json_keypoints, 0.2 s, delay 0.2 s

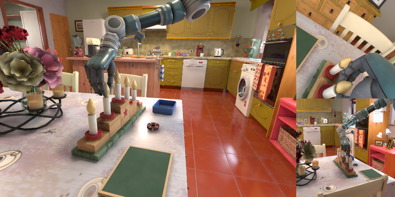R 512 -186 167, -1 0 -100, 23 97 0, 18, tips 15 28 124, 24 62 125, 7 61 125, -10 41 62, -21 39 56. Base. Camera 314 284 297, 12 -95 -30, -99 -13 2
{"arm": {"points": [512.9, -186.5, 287.2, 507.8, -204.7, 167.2, 516.4, -168.0, 167.2], "thumb": [14.7, 28.4, 123.7], "index": [23.7, 61.8, 125.0], "middle": [6.8, 60.5, 125.3], "ring": [-9.7, 40.5, 62.1], "little": [-20.6, 39.2, 56.0]}, "base": [0.0, 0.0, 0.000]}

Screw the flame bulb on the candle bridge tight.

{"arm": {"points": [512.5, -186.5, 287.7, 503.5, -193.4, 167.7, 521.1, -178.7, 167.7], "thumb": [16.5, 40.9, 120.1], "index": [22.6, 55.4, 123.2], "middle": [6.3, 52.5, 122.1], "ring": [-9.7, 40.5, 58.1], "little": [-20.6, 39.7, 52.8]}}
